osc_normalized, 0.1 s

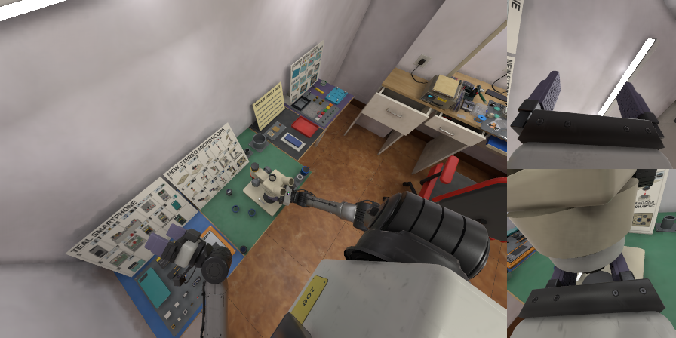R 338 -336 109, 88 46 -5, 46 -89 0, 51. L 425 89 458, 94 31 16, -25 28 93, 94. Base. Camera 203 -47 971, 31 -34 -89, -74 -68 0

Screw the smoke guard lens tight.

[0.000, 0.001, 0.000, 0.005, -0.006, 0.153, 0.21, 0.000, 0.000, 0.000, 0.000, 0.000, 0.000, -0.99, 0.000, 0.000, 0.000]
